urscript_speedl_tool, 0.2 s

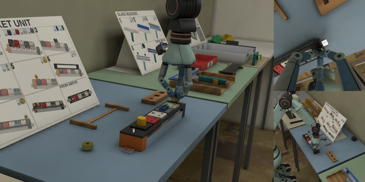R 131 275 1002, 1 100 0, 100 -1 10, 6, tips 0 -12 145, 7 4 142, -10 9 145. Base. Camera 1145, 2 26 96, 100 -6 0

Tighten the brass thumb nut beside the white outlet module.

speedl(in_tool([0.000, 0.000, 0.000, -0.01, -0.02, 2.10]), a=5)
rq_move(255)
set_thumb([0.000, 0.000, 0.000])
set_index([0.006, 0.004, 0.001])
set_middle([0.000, 0.000, 0.000])
set_base([0.000, 0.000, 0.00])
